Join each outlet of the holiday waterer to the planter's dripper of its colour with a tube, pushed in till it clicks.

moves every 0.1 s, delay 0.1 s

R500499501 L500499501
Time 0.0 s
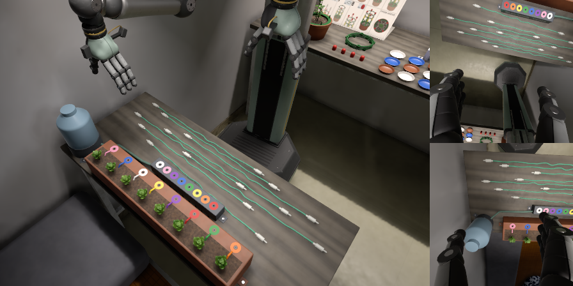C549 R421640435501600500584500445126t500425645i523574647m500574647r477574647e473610503 L540610415500600500416500554126t500576645i523426647m500426647r477426647e610516406

R500501501 L500501501
R500507501e498506499 L500507502e498509500
R501515502e499515499 L501515502e499517500
R501522502e499520499 L501522501e498523499
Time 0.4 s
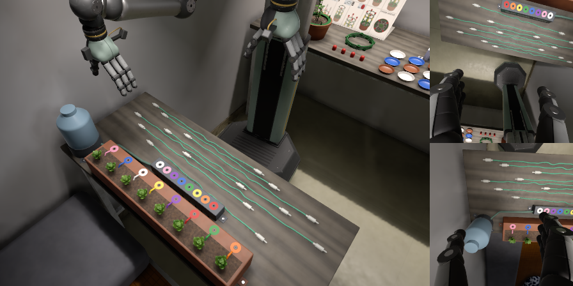C549 R421644435501600501584500446126t500425645i523574647m500574647r477574647e473613503 L540613415500600500416500554126t500576645i523426647m500426647r477426647e609520405

R500524501e499520500 L500525501e498524499
R500524501e498520500 L500524501e497523499
R501521501e498520499 L501521501e498522500
R501520501e499520499 L501520501e499522500
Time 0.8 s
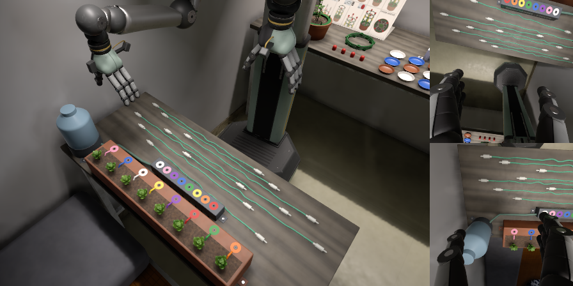C549 R421654435501600501584500445126t500425645i523574647m500574647r477574647e473623503 L540624414500600500416500554126t500576645i523426647m500426647r477426647e609530405

R501520501e499520499 L501520502e499522500
R500519501e498519499 L500519502e498521500
R500520501e498519499 L500520501e498522500
R500518501e499518498 L500518501e499521500
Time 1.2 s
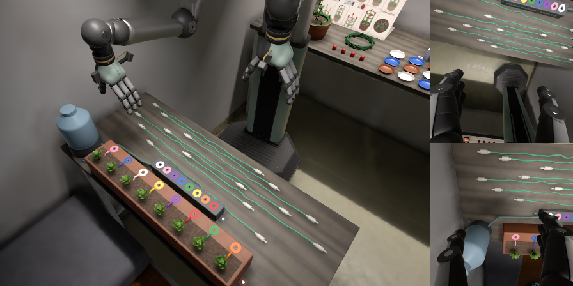C549 R421663435501600501584500446126t500425645i523574647m500574647r477574647e473632503 L540633415500600500416500554126t500576645i523426647m500426647r477426647e609539405

R500512501e499516497 L501512501e500516501
Le499507501
hold
hold
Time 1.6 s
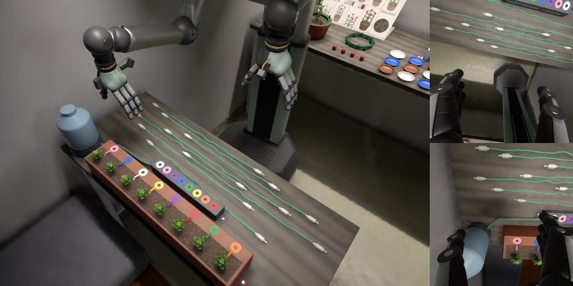C549 R421666435501600500584500446126t500425645i523574647m500574647r477574647e473636502 L540636414500600500416500554126t500576645i523426647m500426647r477426647e610543406

hold
hold
Li500499500r500499500
Li500494497r500494497
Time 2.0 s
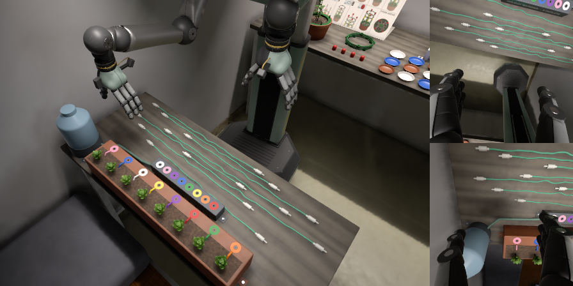C549 R421667435501600501584500446126t500425645i523574647m500574647r477574647e473636502 L540636415500600500416500554126t500576645i523426647m500426647r477426647e610543406

R501499502 Li500484492r500484492
Li500480489r500480489
Li500482489r500482489
Li500487491r500487491
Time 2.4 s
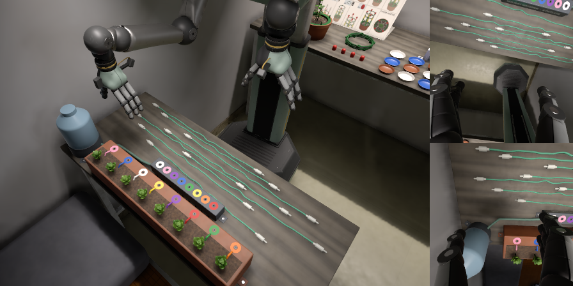C549 R421667435501600501584500446126t500425645i523574647m500574647r477574647e473636503 L540636415500600500416500554126t500576645i523407637m500426647r477407637e610543406

Li500490492r500490492
hold
hold
Ri500501500r500501500
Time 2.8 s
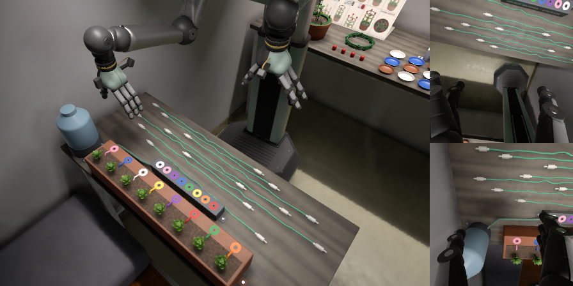C549 R421667435501600501584500446126t500425645i523574647m500574647r477574647e473636503 L540636415500600500416500554126t500576645i523398629m500426647r477398629e610543406

Ri500507497r500507497
Ri500516492r500516492
Ri500518490r500518490
Ri500520487r500520487
Ri500515490r500515490
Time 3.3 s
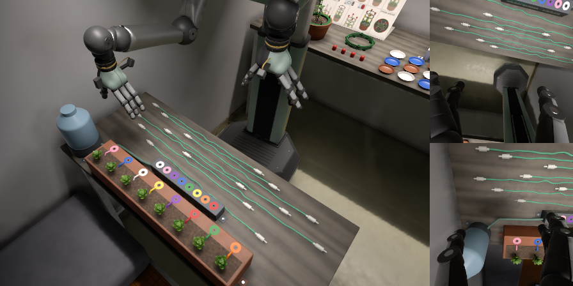C549 R421667435501600501584500446126t500425645i523589639m500574647r477589639e473636503 L540636415500600500416500554126t500576645i523397629m500426647r477397629e610543406

Ri500510492r500510492
Ri500506495r500506495
hold
R499499498498500501500t500503500m500498500 L499500501t500498500m500503500
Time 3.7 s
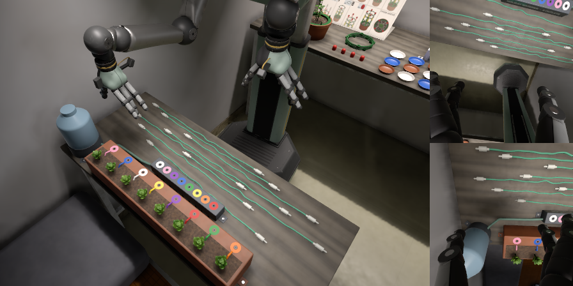C549 R421667435501600501584500446126t500424645i523601630m500574647r477601630e473636503 L540636415500600500416500554126t500576645i523397629m500426647r477397629e610543406

R494498488493500503500t500506500m500494500 L496504501499497502500t500494500m500506500
R491498482490500505500t500509500m500491500 L491509500499494504500t500491500m500509500e497503499
R494499488t500510500m500490500 L485516498499489506500t500489500m500510500e495508497
R500501497498501501500t500510500m500490500 L481521497498486508500t500490500m500511500e494515495
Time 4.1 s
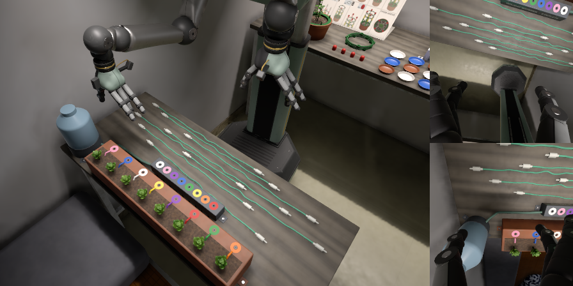C549 R418666429496600491584498446117t500431645i523602629m500566647r477602629e473636502 L537639414496600499412497548117t500569645i523397629m500434647r477397629e608544405

R503502501t500509500m500489500 L479523497498484510500t500492500m500511500e497519494
R505503501500502500500t500507499m500489499 L479521496499483511500t500494500m500511500
R506503501500503500500t500506499m500489499 L480518496499483511500t500494500m500511500
R507504501500504500500t500506500m500489500 L481517495499484511500t500494499m500511499
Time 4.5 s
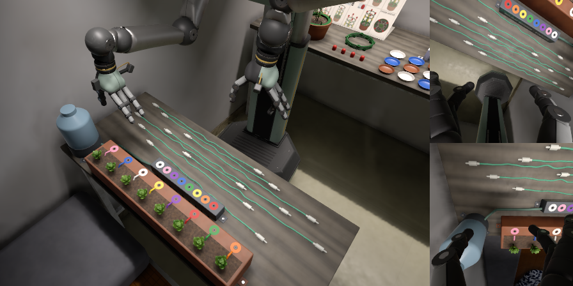C549 R419667429496599491582498443094t500441645i523603629m500553647r477603629e474638503 L528649412483598495405485526095t500560646i523397629m500447647r477397629e607552403

R508506500499504500500t500507500m500489496 L481516494500484511500t500493499m500511495
R508507499499504501500t500508500m500489492 L482514493501484511500t500492499m500512490
R509508499499505501500t500509499m500489487 L482513492501484511500t500492500m500511487
R510508499498506500500t500509498m500490488 L482512490500484511500t500491498m500510488
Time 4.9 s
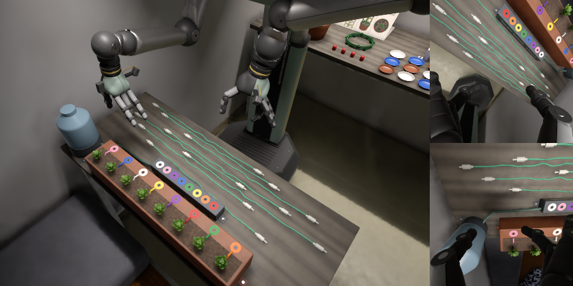C549 R423670428494599490579499438073t500448645i523603629m500539641r477603629e476640505 L519656408469595489405469502073t500552645i523397629m500462640r477397629e608561401

R511509498498506500500t500509495m500490492 L482510489500484512500t500491495m500510493
R511509498498506501500t500509492m500490496 L481509488501484512500t500490492m500510497
R511510498497506501500t500509489m500490498 L481509486501484512500t500491489m500510499
R510508498496506501500t500510487m500490499 L480508486500485512500t500490487m500510499e497516499
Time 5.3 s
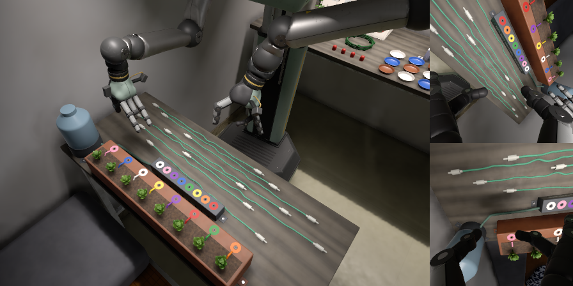C549 R427675427492599488573497431050t500459640i523603629m500527631r477603629e479643508 L511661402457588481414454479050t500541640i523397629m500474631r477397629e608568401

R509508498496506501500t500510491m500495500 L480506485500486513500t500490491m500506500e498514500
R509509499497506501500t500508495m500495500e504507506 L479506484501486513500t500491495m500505500e497517500
R509510500497507500500t500507499m500496500 L478505483501486513500t500493499m500503500
R509507500496507500500t500506500 L477503483500485514500t500494500
